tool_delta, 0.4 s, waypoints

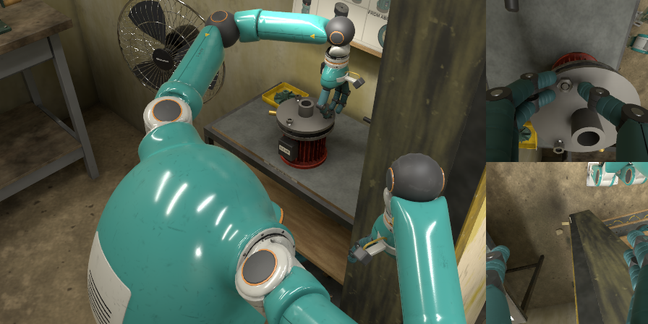R 218 723 508, 0 100 0, -53 0 85, 126, tips 0 -75 146, 12 74 147, -12 74 147. L 215 840 1152, -1 100 0, -69 0 -72, 23, tips 0 20 145, 12 -19 146, -12 -20 146. Base. Camera 1024, -2 66 75, 100 3 0

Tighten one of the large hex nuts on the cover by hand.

R500500500 L505497498500500391496t500499501i500502501m500502501 B500500500
